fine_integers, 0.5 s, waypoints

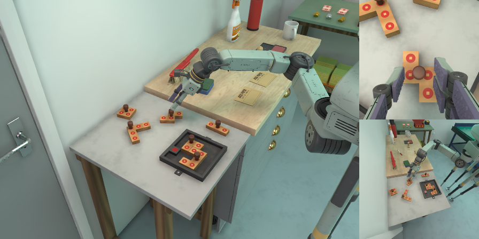R 790 127 66, 41 38 -83, 69 -73 0, 39. Base. Camera 40 833 830, 55 -54 -64, -70 -71 0
78984,12691,6638,-26127,-10441,-8019,3865,0,0,0

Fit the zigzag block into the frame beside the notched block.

79569,13299,3197,-26129,-10435,-8025,0,-23,6,0
